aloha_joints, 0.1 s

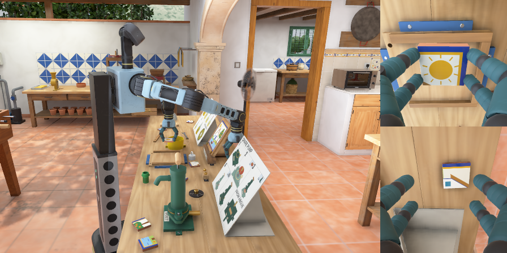R joints 78 59 -100 71 -90 69 -144, 514 -425 113, 0 0 -100, 92 -39 0, 68, tips 19 -42 131, 19 42 131, -19 42 131, -19 -42 131. L joints 72 16 -104 113 -114 80 77, 295 -13 110, 0 0 -100, 91 -41 0, 52, tips 19 34 131, 19 -35 131, -19 -34 131, -19 34 131. Torso joints 799. Base. Camera -363 -1606 706, 43 85 -29, 89 -45 1
[1.257, 0.284, -1.824, 1.976, -1.992, 1.393, 1.348, 0.47, 0.019, 0.034, 0.131, 0.019, -0.035, 0.131, -0.019, -0.034, 0.131, -0.019, 0.034, 0.131, 1.353, 1.032, -1.740, 1.245, -1.564, 1.197, -2.519, 0.61, 0.019, -0.042, 0.131, 0.019, 0.042, 0.131, -0.019, 0.042, 0.131, -0.019, -0.042, 0.131, 0.799, 0.000, 0.000, 0.000]

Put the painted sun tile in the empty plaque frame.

[1.258, 0.289, -1.824, 1.982, -1.994, 1.391, 1.349, 0.34, 0.019, 0.024, 0.129, 0.019, -0.017, 0.128, -0.019, -0.017, 0.128, -0.019, 0.017, 0.128, 1.355, 1.034, -1.741, 1.254, -1.567, 1.198, -2.512, 0.61, 0.019, -0.042, 0.131, 0.019, 0.043, 0.131, -0.019, 0.043, 0.131, -0.019, -0.043, 0.131, 0.799, 0.007, -0.026, 0.026]
